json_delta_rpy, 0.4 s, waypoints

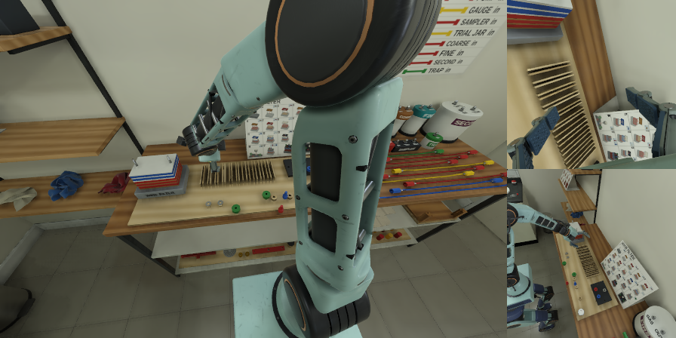R 544 206 185, 70 0 -72, 72 -1 70, 126. Base. Camera -1 124 638, 68 -9 -73, -14 -99 0

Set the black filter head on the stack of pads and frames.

{"arm": {"position": {"x": 27.2, "y": -145.3, "z": -35.0}, "rotation": {"roll": 0.0, "pitch": 26.7, "yaw": -0.4}}, "base": {"forward": 0.1, "left": 0.2, "turn_left": 0.0}}
